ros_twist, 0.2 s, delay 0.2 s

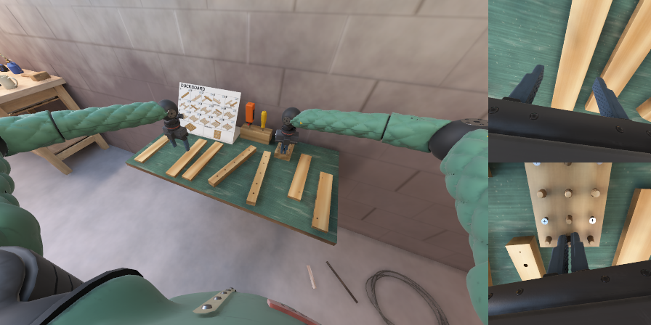R 840 -72 51, 0 0 -100, 0 -100 0, 6. L 730 466 90, 0 0 -100, -20 -98 0, 73. Base. Head 11 45. Camera 144 18 648, 68 13 -72, 18 -98 0

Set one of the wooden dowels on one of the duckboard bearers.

right_twist: {linear: {x: 0.000, y: -0.002, z: 0.049}, angular: {x: 0.00, y: 0.00, z: 0.00}}
right_gripper: {position: 0.000}
left_twist: {linear: {x: 0.000, y: 0.000, z: 0.000}, angular: {x: 0.00, y: 0.00, z: 0.00}}
left_gripper: {position: 0.073}
cmd_vel: {linear: {x: 0.000, y: 0.000}, angular: {z: 0.00}}
head: {pan: 0.00, tilt: 0.00}
